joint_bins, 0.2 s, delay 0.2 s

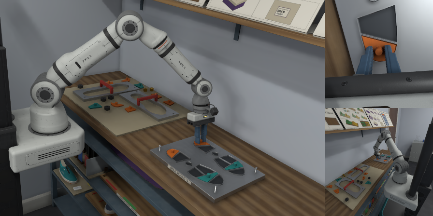R joints 33 43 90 -13 43 70, 554 -367 39, -1 -17 -98, -100 7 0, 20. Torso joints 508. Base. Camera -442 -1271 763, 59 69 -41, 78 -62 9

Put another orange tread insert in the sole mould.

126 117 132 131 135 120 65 128 128 128 128
